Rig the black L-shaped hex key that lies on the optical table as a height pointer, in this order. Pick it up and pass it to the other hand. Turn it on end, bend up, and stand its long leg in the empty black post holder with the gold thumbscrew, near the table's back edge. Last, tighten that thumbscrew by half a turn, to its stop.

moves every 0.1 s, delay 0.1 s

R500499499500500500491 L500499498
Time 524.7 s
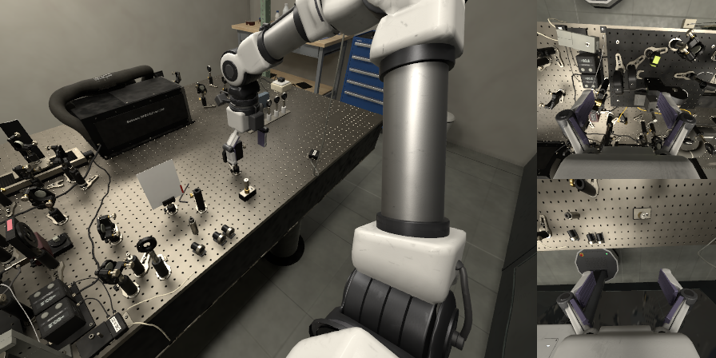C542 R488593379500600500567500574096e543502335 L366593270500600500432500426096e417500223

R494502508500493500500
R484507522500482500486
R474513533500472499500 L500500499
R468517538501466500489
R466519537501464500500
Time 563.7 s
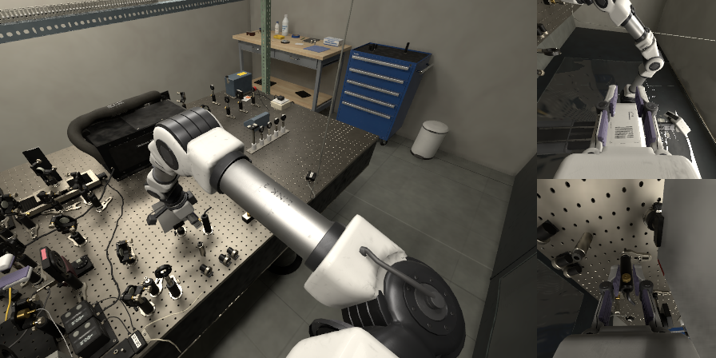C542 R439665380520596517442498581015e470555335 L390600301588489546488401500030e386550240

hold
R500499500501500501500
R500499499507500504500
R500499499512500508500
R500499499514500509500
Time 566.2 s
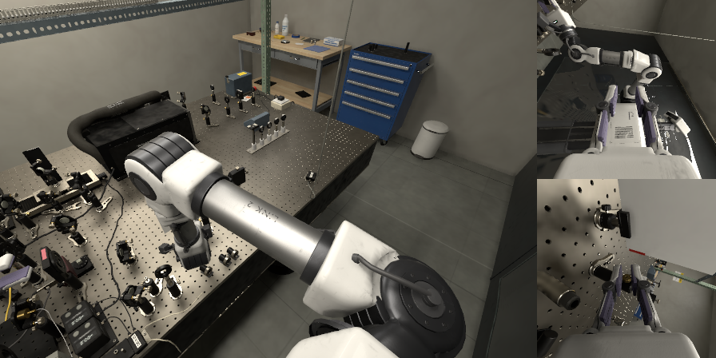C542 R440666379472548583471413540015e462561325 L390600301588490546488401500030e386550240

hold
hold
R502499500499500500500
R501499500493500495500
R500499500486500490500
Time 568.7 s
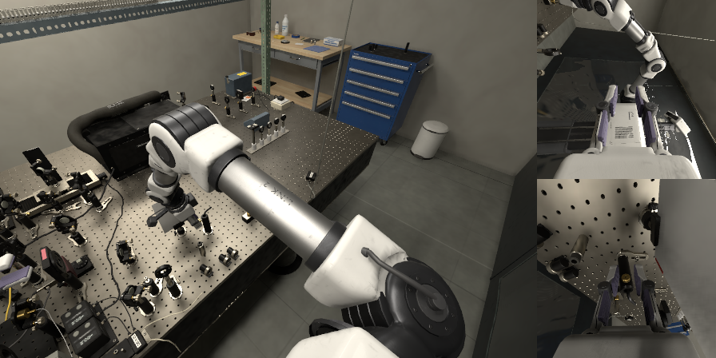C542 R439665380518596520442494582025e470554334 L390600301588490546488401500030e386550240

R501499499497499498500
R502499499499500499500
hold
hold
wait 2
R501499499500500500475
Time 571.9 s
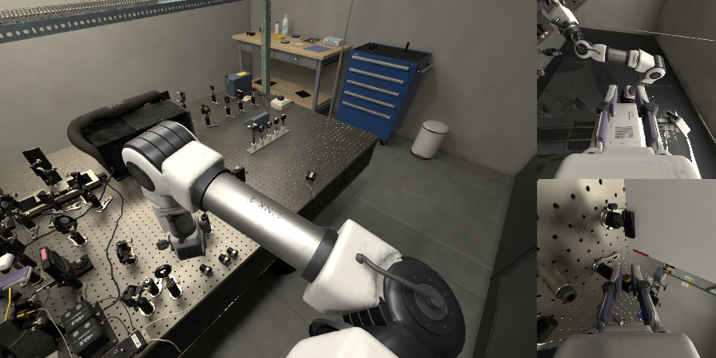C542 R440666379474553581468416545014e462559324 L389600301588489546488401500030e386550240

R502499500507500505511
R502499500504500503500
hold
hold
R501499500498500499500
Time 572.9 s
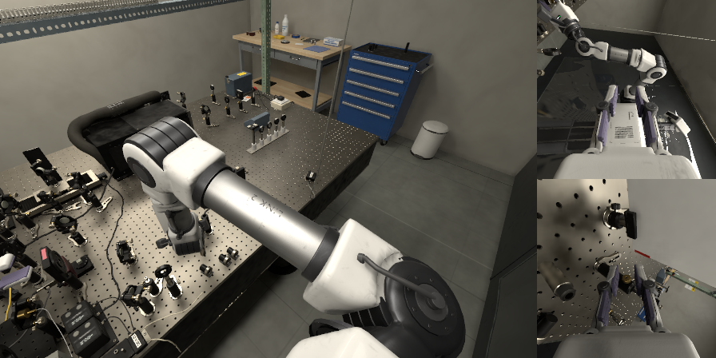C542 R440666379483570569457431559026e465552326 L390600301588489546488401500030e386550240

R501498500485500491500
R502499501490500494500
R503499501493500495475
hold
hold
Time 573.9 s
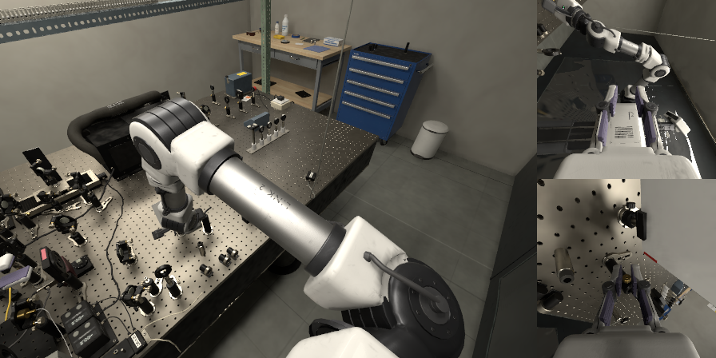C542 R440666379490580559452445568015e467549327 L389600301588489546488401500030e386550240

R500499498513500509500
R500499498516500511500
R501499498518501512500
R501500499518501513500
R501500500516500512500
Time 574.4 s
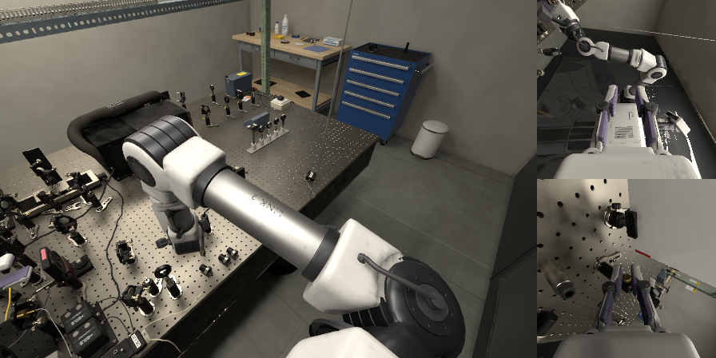C542 R440666379477559578465421550014e463557325 L389600301588489546488401500030e386550240

R502499500512499509500
R502499500508500506500
hold
hold
hold
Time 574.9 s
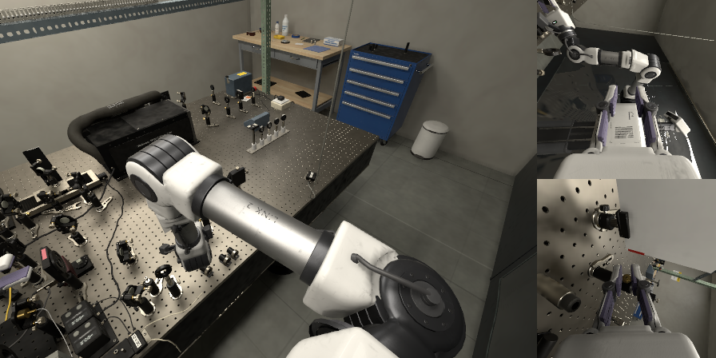C542 R440666379472547584472412539014e462563325 L390600301588489546488401500030e386550240

R501499500501500500515
hold
hold
R502499499
hold
hold
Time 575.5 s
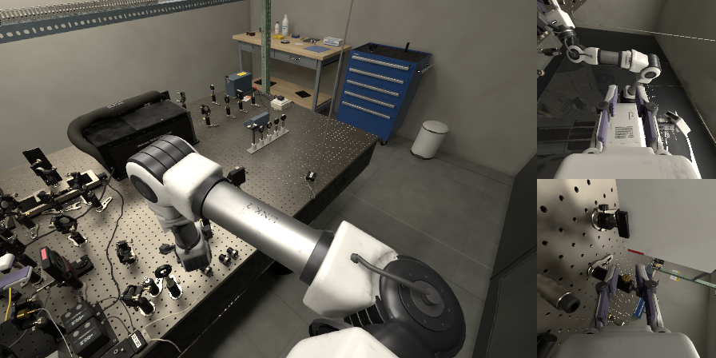C542 R440666379472546584472412539030e461563325 L390600301588489546488401500030e386550240

hold
hold
hold
R502500501
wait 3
R504493485492500495500
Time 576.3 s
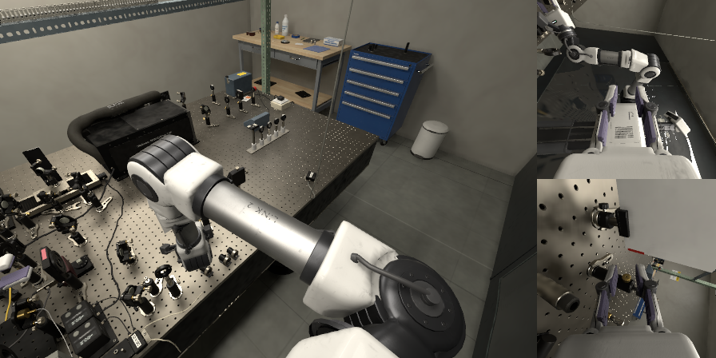C542 R440666379472546584472412539030e462563325 L389600301588489546488401500030e386550240

R506486474484500489500
R505474477485499489500
R503466489490497493511
R501458500493496496500
R501455505494495497500 L502499501500500500500
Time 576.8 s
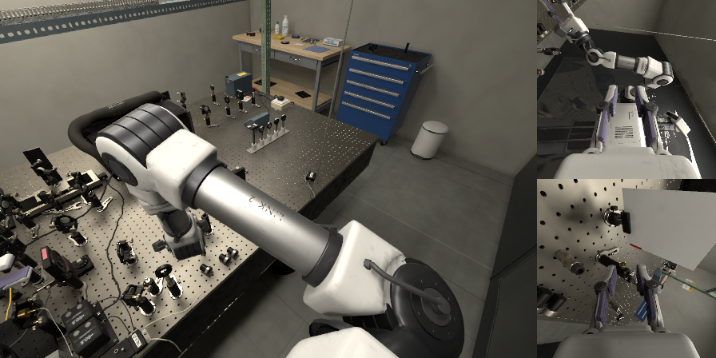C542 R442653373477564573460425553041e464542317 L390600301588489546488401500030e386550241

R502455504495495497500
R503458501496495498500
R504464499496496498500
R504471498497496499500
R503484498
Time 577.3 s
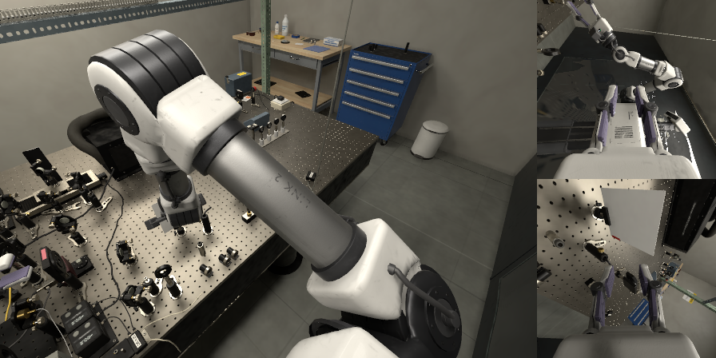C542 R442636373474570567453431555041e472525314 L389599301588489546488401500030e386550240

hold
L501500500
hold
R501499499
hold
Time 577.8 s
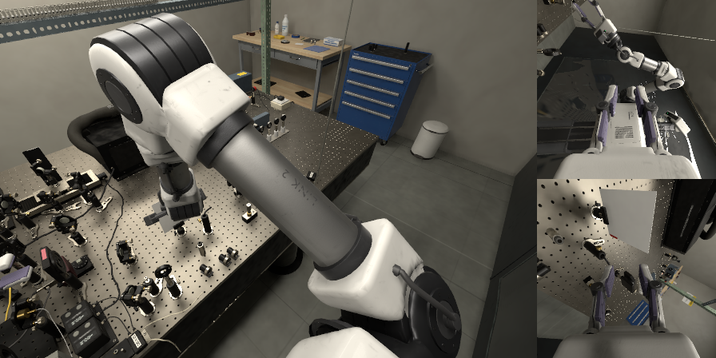C542 R443633373473570566452431554041e475521313 L389600301588489546488401500030e386550240

hold
hold
hold
hold
hold
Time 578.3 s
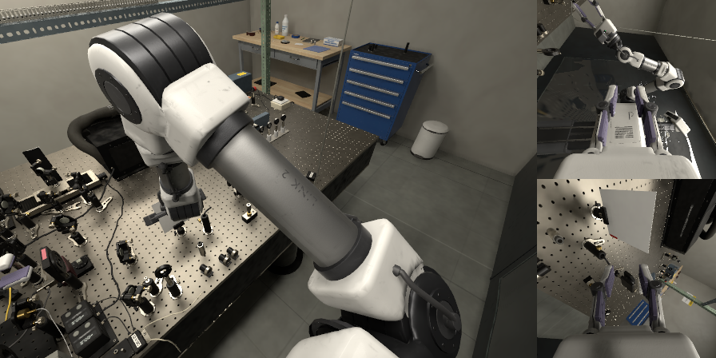C542 R442633373473570566452431554041e475521313 L389600301588489546488401500030e386550240

hold
hold
hold
hold
hold
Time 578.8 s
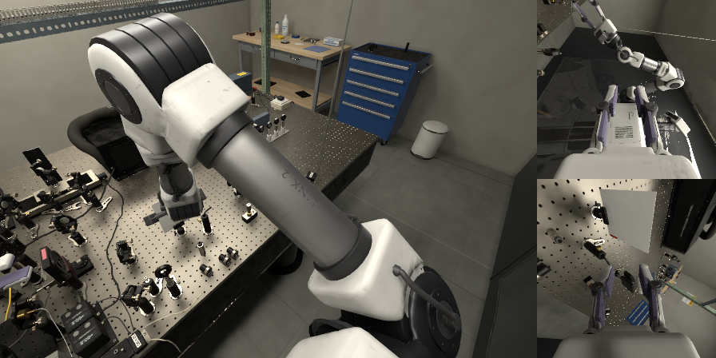C542 R442633373473570566452431554041e475521313 L389600301588489546488401500030e386550240

done
